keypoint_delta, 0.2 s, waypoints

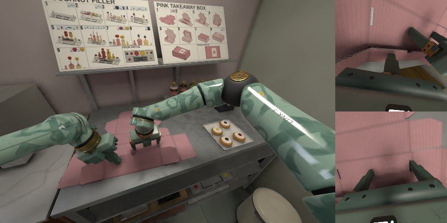R -101 428 346, -10 96 27, 95 1 32, 100. L -193 401 246, 38 92 10, 89 -39 24, 0. Base. Head -18 35. Camera 445, 0 57 82, 100 0 0

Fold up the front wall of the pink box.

R501515503498503492505502497 L499523507497502497497501497 B500500500
